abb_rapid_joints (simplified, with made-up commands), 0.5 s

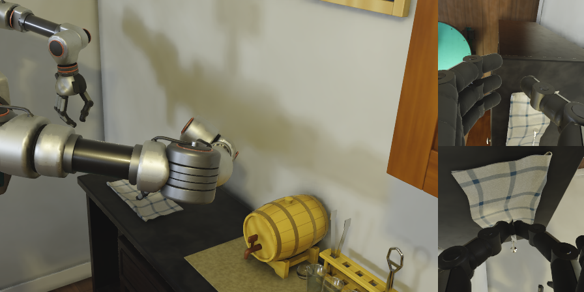R joints 83 44 -102 93 -63 55 37, 520 -98 998, -11 57 -82, -99 -1 13, 0, tips 0 -9 145, 23 79 145, 0 8 147, -23 79 145. L joints 121 62 -122 122 -85 76 56, 427 291 1079, 9 0 -100, 100 0 9, 19, tips 0 19 145, 23 -18 147, 0 -18 146, -23 -18 146. Torso joints 769. Base. Camera -109 -1244 1685, 53 75 -40, 83 -56 4
T_ROB_R: MoveAbsJ [83.4,44.0,-101.6,93.4,-62.7,54.9,37.3], v10, fine, tool0;
T_ROB_R: g_MoveTo 0.0;
T_ROB_R: Set_thumb [0.0,-8.9,144.7];
T_ROB_R: Set_index [23.0,78.7,145.0];
T_ROB_R: Set_middle [0.0,8.1,146.9];
T_ROB_R: Set_ring [-23.0,78.5,144.6];
T_ROB_L: MoveAbsJ [120.8,61.8,-122.3,122.2,-84.6,75.9,56.4], v10, fine, tool0;
T_ROB_L: g_MoveTo 18.9;
T_ROB_L: Set_thumb [0.0,19.1,144.6];
T_ROB_L: Set_index [23.0,-17.7,146.7];
T_ROB_L: Set_middle [0.0,-17.5,146.3];
T_ROB_L: Set_ring [-23.0,-17.7,146.4];
Set_torso [769.2];
Set_base [0.0,0.0,0.0];

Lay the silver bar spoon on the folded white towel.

T_ROB_R: MoveAbsJ [77.1,39.9,-101.5,90.2,-63.2,48.7,36.1], v150, fine, tool0;
T_ROB_R: Set_thumb [0.0,-0.3,141.0];
T_ROB_R: Set_index [23.0,79.1,144.9];
T_ROB_R: Set_middle [0.0,-8.4,139.1];
T_ROB_R: Set_ring [-23.0,78.8,144.9];
T_ROB_L: g_MoveTo 19.0;
T_ROB_L: Set_thumb [0.0,18.7,144.5];
T_ROB_L: Set_index [23.0,-17.8,146.6];
T_ROB_L: Set_middle [0.0,-17.6,146.3];
Set_base [0.1,0.0,0.0];
